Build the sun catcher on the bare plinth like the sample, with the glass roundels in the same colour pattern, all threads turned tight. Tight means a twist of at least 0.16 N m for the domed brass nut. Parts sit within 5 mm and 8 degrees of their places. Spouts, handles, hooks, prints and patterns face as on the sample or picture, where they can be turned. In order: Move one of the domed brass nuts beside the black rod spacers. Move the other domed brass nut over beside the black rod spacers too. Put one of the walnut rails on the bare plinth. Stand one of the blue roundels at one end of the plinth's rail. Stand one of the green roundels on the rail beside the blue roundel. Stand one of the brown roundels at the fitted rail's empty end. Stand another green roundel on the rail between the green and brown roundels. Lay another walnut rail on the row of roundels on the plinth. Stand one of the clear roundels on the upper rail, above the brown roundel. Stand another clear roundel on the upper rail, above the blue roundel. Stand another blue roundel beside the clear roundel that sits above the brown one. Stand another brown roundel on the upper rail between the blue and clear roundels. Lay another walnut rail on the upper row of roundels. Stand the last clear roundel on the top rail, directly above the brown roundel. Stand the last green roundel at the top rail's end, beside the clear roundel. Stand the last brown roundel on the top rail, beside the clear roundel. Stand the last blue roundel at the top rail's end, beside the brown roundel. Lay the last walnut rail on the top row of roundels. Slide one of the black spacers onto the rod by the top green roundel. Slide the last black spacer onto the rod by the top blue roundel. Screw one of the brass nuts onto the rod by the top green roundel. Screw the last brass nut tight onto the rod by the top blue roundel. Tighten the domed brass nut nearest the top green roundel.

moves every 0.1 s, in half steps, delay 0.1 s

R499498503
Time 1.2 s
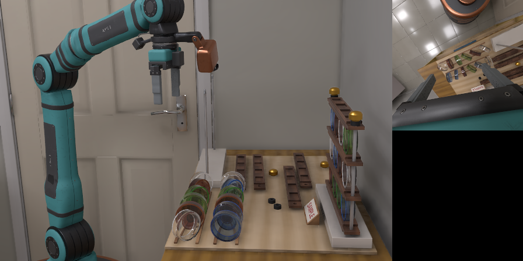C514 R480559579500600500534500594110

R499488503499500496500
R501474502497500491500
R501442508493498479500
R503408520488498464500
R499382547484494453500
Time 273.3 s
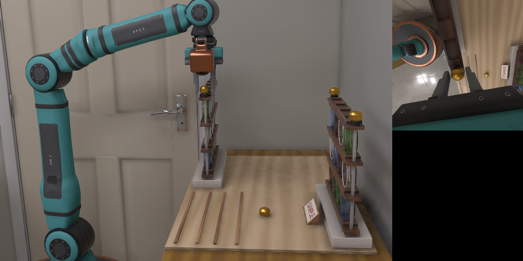C514 R506563636500600500600500509037

R498498500500362500500
R498498499500362500500
R497498501500362500500
R497496500500362500500
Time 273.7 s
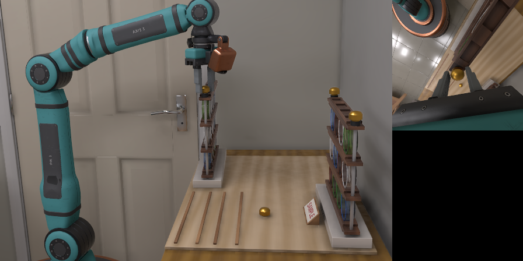C514 R506564635499600500564500577037

R497496500500362500500
R498498501500362500500
R498498501500362500500
R498498500500362498500
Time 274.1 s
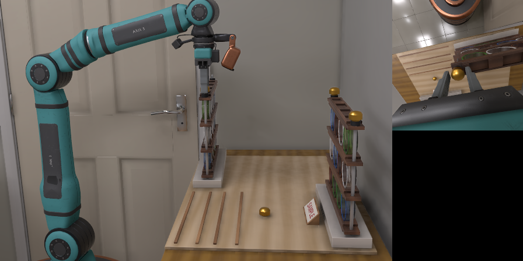C514 R506563636499600500491500600037

R498498500500362498500
R498498501502362501500
R497498501502362501500
R497498500500362500500
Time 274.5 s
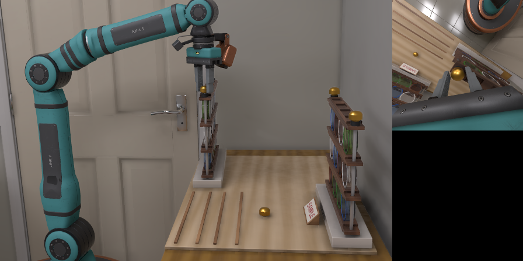C514 R506563636500600500424500565037

R497498500500362500500
R498498501500360500500
R498498501500360500500
R500498500500362500500
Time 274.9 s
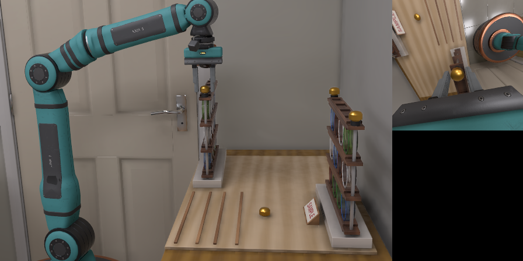C514 R506563636500600500400500491037

R498498500500362500500
R498498501500370500500
R497498501500404500500
hold
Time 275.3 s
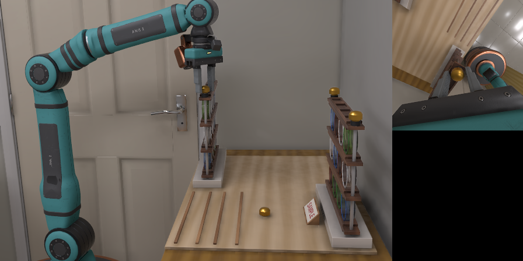C514 R506563635500600500431500427037

hold
hold
hold
hold
R498498501500544500478
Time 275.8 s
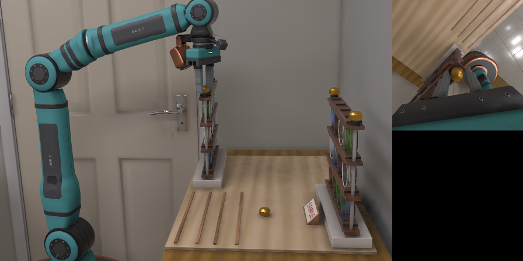C514 R506563635500600500438500422037

R498498501500586500500
R498498501500622500500
R499498502500634500500
R497498501500638500500
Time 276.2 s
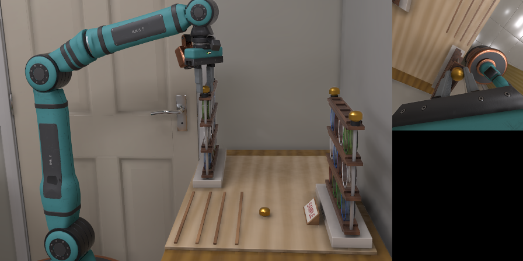C514 R506563636500600500409500458028

R497498501500640500500
R498498500500638500500
R498498500500638500500
R498498500500638500500
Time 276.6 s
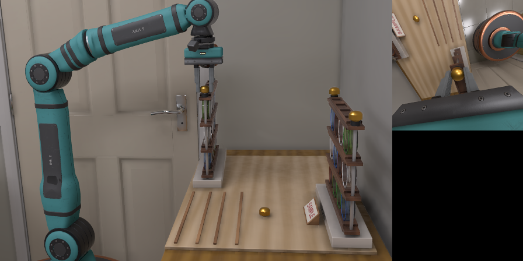C514 R506563636500600500406500534028

R498498501500638500500
R498498501500638500500
R499498501500638500500
R497498501500640500500
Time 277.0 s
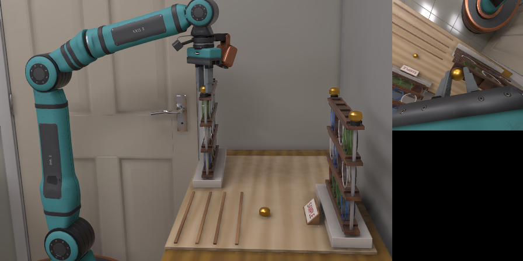C514 R505563636500600500457500590028

R498498499500640500500
R498498500500640500500
R498498500500638500500
R498498500500638500500
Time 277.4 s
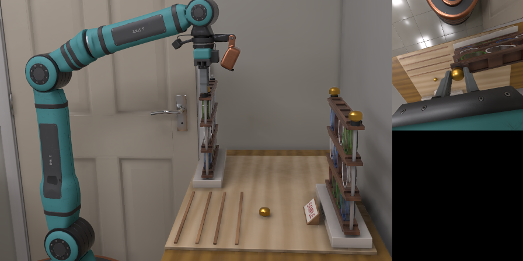C514 R505563636500600500534500594028

R498498501500638500500
R498498501500638500500
R497498500500638500500
R497498501500638500500
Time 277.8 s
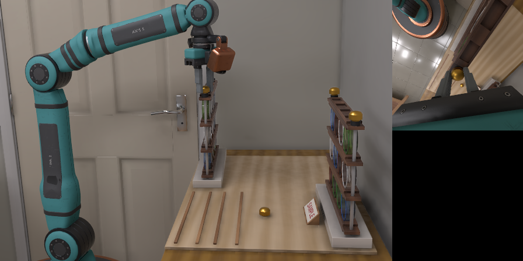C514 R506564636500600500590500543028

R498498499500638500500
R498498500500640500500
R498498500500640500500
R498498500500638500500
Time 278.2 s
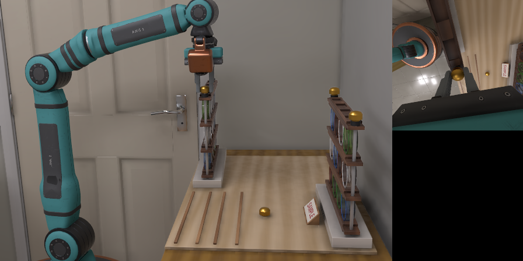C514 R506564636500600500594500467028

R498498501500638500500
R498498501500638500500
R497498500500632500500
R497498501500596500500
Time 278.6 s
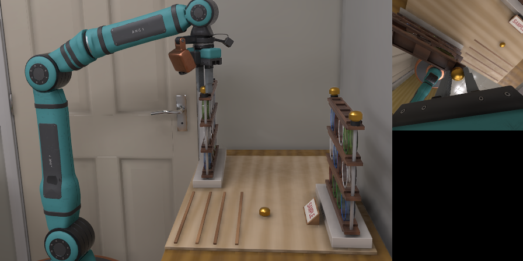C514 R506564636500600500544500410028

hold
hold
hold
hold
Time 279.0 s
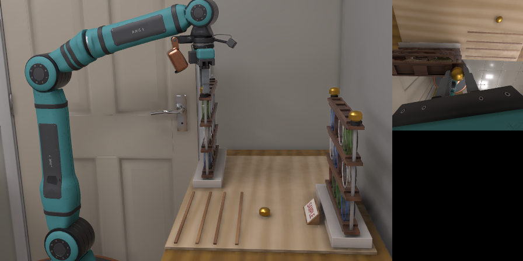C514 R506564636500600500513500401028

hold
R498498500500458500510
R498498500500414500509
R498498500500378500500
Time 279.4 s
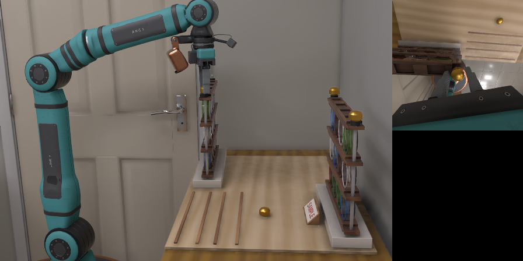C514 R506564636500600500530500405037

R497498501500366500500
R497498501500362500500
R499498502500362500500
R498498501500362500500
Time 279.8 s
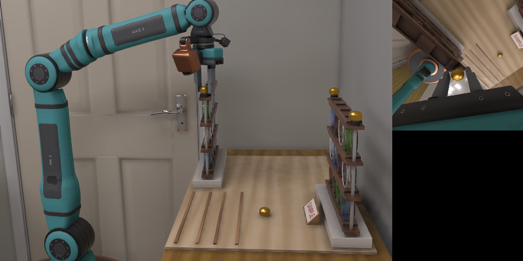C514 R506564636500600500588500452037

R498498501500362500500
R496498501500362500500
R496498500500362500500
R498498500500362500500
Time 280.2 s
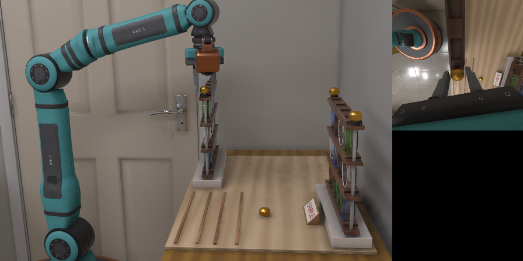C514 R506564636499600500596501528037

R498498499501362498500
R497498501501362498500
R497498500501362498500
R497498500500362500500
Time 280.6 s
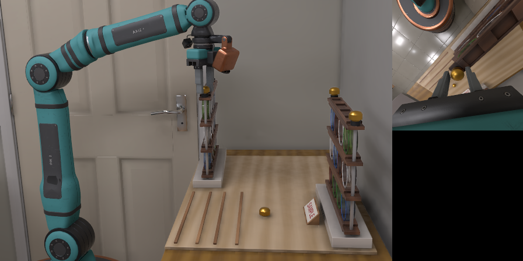C514 R506564636500600500548500588037

R498498501500362500500
R498498501500362500500
R498498500500362500500
R498498500500362498500
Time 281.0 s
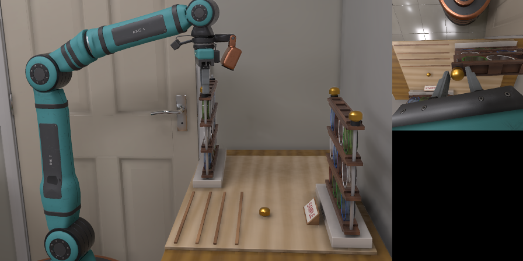C514 R506564636500600500473500596037

R498498499501362498500
R497498501500362500500
R497498500500362500500
R498498501500362500500
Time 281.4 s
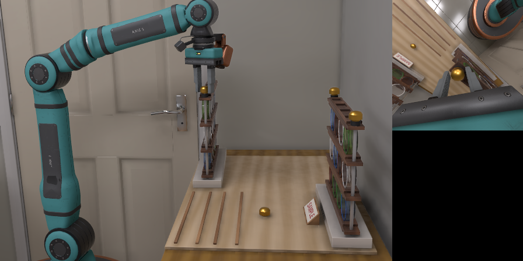C514 R506564636500600500413500549037

R498498501500362500500
R498498501500362500500
R498498500500368500500
R498498500500404500500
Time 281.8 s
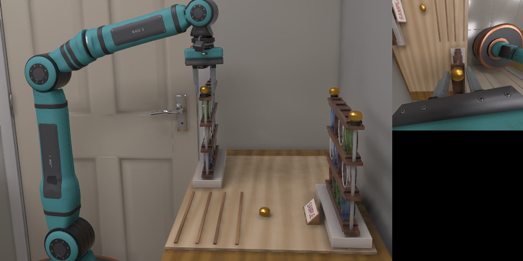C514 R506564636501600500403501474037

hold
hold
hold
hold
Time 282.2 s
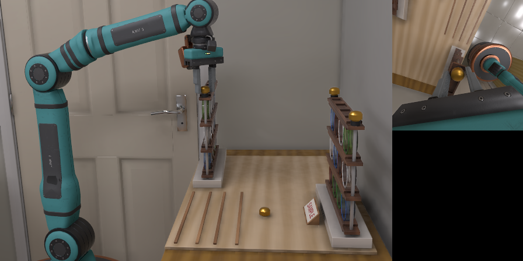C514 R506564636500600500412500453037

R497498501500500500500
hold
R497498501500522500478
R497498501500564500500
R497498501500604500500
R497498501500628500500
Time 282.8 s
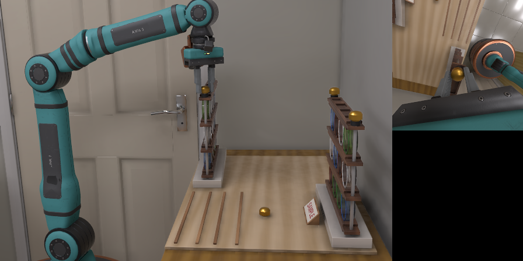C514 R506564636500600500403500478029

R498498502500636500500
R498498502500638500500
R498498500500638500500
R498498501500638500500
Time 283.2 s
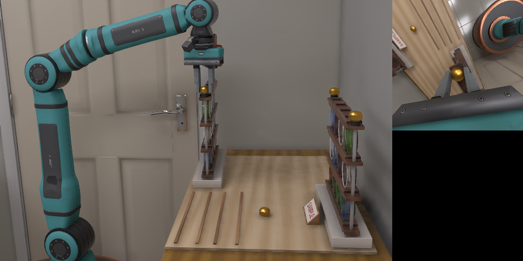C514 R506564636500600500415500552029

R498498501500638500500
R499498501500638500500
R499498502500638500500
R497498501500640500500
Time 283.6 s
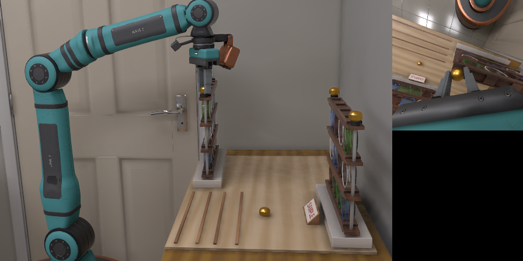C514 R505564636500600500476500597029

R498498501500640500500
R498498500500638500500
R498498500500638500500
R498498501500638500500
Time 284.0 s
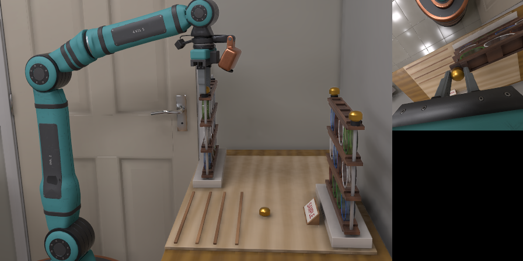C514 R505564636500600500551500586029

R498498501500638500500
R499498501500638500500
R497498500500638500500
R497498501500638500500
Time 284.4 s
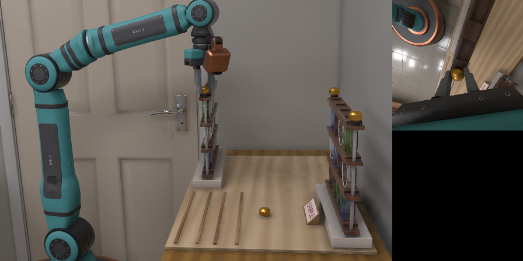C514 R506564636500600500597500525029

R498498500500638500500
R498498500500638500500
R498498500500638500500
R498498501500638500500
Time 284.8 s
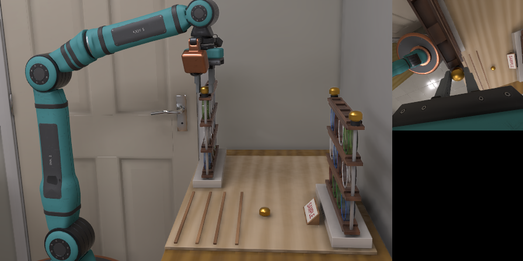C514 R506564636500600500586500449029

R498498501500638500500
R497498500500638500500
R497498500500616500500
R497498501500574500500
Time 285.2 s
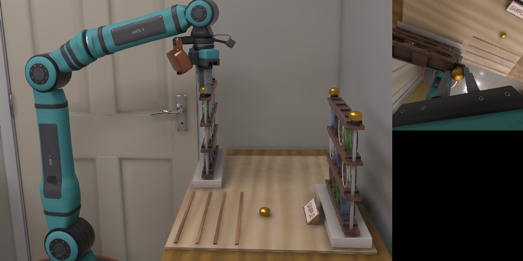C514 R506564636500600500528500404029

hold
hold
hold
hold
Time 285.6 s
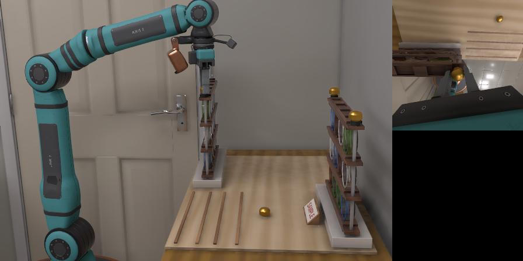C514 R506564636500600500513500401029

R498498500500458500510
R498498500500416500508
R498498502500382500500
R497498501500370500500
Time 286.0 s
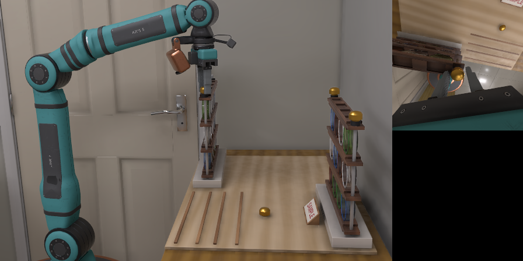C514 R506564636500600501547500411037

R497498501500366500500
R497498500500364500500
R497498500499366498500
R498498501499366498500
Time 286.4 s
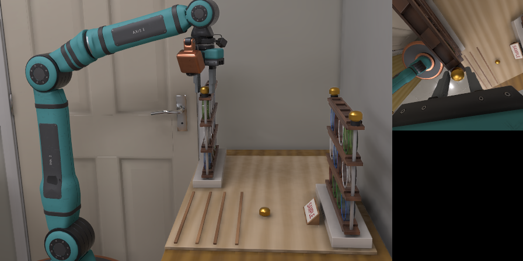C514 R506564636499600500595501468037

R498498501499366498500
R498498500500364500500
R498498500500366500500
R498498501500366500500
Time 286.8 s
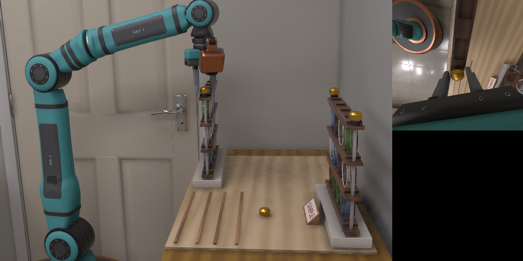C514 R506564636499600500591500542037

R497498501500366500500
R497498500500364500500
R497498500500364500500
R497498499502366499500
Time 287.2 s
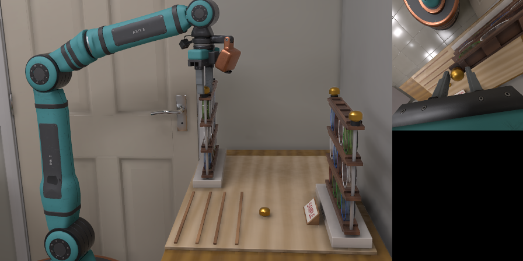C514 R506564636499600500536501593037

R498498501502366499500
R498498500500366500500
R498498500500366500500
R498498502500366500500
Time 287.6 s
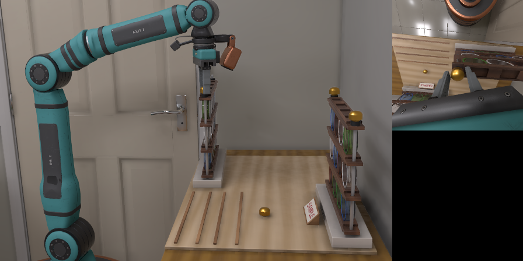C514 R506564636500600500462500593037

R497496501500366500500
R497498501500372500500
R497498500500408500500
R497498500502448499500
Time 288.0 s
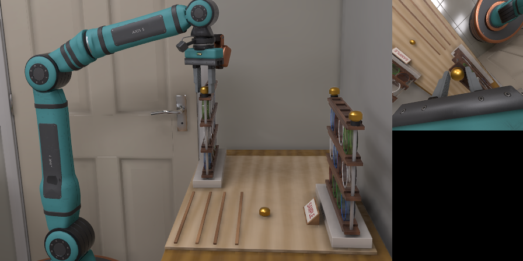C514 R505564636500600499411500546037

hold
hold
R498498501500500500500
hold
R498498501500524500478
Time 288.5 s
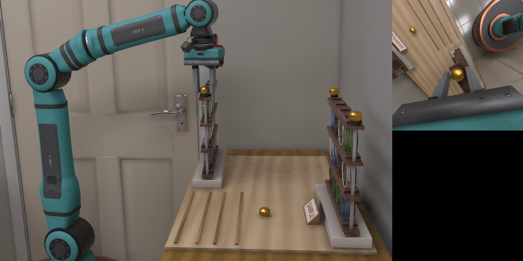C514 R505564636500600500408500538037

R498498501500564500500
R498498501500602500500
R498498501500624500500
R498498501500632500500
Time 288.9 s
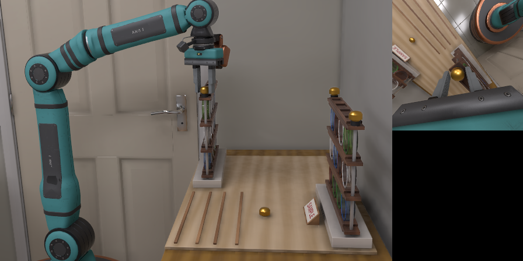C514 R506564636500600500427500569034

R497498500500634500500
R497498501500634500500
R497498501500634500500
R498498500500634500500
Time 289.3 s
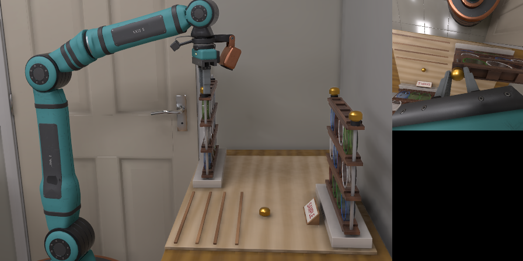C514 R506564636500600500494500600029

R498498500500634500500
R498498500500634500500
R498498501500634500500
R498498501500636500500
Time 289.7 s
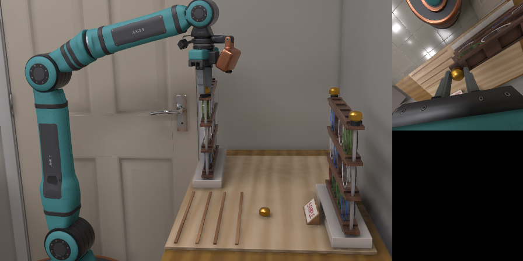C514 R506564636500600500564500577029

R499498501500636500500
R497498501500636500500
R497498501500634500500
R498498502500634500500
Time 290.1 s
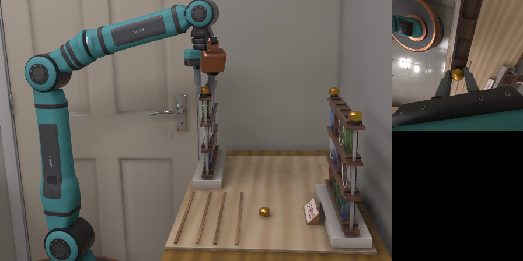C514 R506564636500600500599500511029

R498498502500634500500
R498498502500634500500
R498498501500634500500
R498498501500634500500
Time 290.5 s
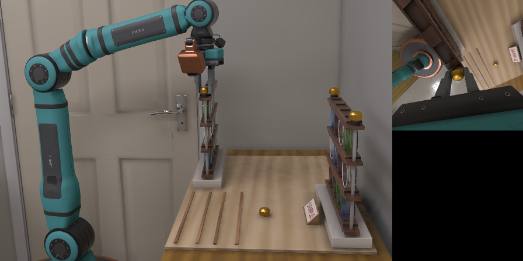C514 R505564636500600500580500440029

R499498501500636500500
R499498502500612500500
R499498502500572500500
hold
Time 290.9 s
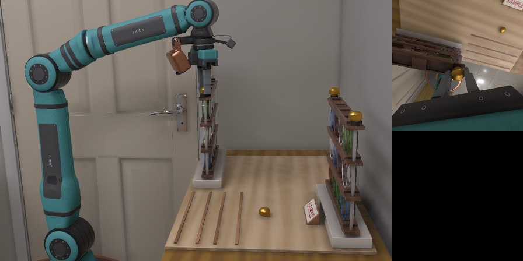C514 R505564636500600500521500402029

hold
hold
hold
R498498502500456500510
